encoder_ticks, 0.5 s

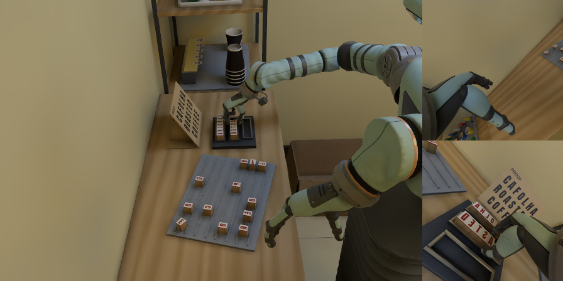R joints 14 69 -13 97 72 -59 38, 497 -456 39, 1 1 -100, 100 -3 1, 14, tips 12 21 104, 13 56 105, 5 38 52. L joints 14 111 29 122 130 -94 73, 392 324 392, 0 0 -100, -100 0 0, 81, tips 13 10 103, 18 -89 104, 3 -89 105. Torso joints 238. Base. Camera 491 738 903, 6 -78 -62, -100 -3 -6
2207,2836,1903,3152,2863,1378,2476,14,12,21,104,13,56,105,5,38,52,2209,3313,2372,3434,3525,976,2877,81,13,10,103,18,-89,104,3,-89,105,238,0,0,2048

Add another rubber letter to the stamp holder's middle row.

2241,2871,1902,3192,2901,1315,2538,18,13,18,104,13,60,105,5,37,61,2208,3313,2372,3433,3525,977,2877,81,13,10,103,18,-89,104,3,-89,105,239,0,0,2048
